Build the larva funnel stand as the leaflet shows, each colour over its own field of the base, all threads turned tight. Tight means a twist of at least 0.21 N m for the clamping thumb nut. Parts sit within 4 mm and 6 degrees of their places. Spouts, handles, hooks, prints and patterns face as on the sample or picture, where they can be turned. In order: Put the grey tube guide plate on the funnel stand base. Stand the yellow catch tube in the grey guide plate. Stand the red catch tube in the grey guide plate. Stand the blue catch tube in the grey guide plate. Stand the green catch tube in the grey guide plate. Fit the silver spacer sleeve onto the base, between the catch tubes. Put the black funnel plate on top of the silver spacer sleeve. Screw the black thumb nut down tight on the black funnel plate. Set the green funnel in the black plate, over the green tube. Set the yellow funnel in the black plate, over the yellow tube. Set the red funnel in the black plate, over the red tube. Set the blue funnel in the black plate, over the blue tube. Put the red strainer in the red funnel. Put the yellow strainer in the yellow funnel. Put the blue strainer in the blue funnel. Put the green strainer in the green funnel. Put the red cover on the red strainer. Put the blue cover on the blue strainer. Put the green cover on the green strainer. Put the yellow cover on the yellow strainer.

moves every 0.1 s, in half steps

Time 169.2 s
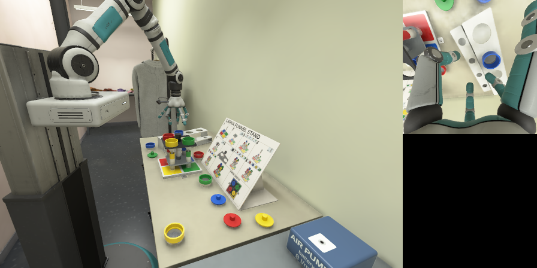C519 R464574523500600499567501574070t500457647i612463629m525535647r475535647l388464629e427434467

R505544578501510498500
R503548563501508498500
R502544541503506499500
R500536522503504499500
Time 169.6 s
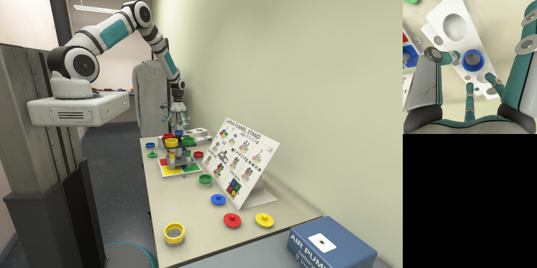C519 R465584538500600499572500570070t500457647i612463629m525535647r475535647l387464629e430447477

R498522508
R499510502
R501502498502500501500
R499500497
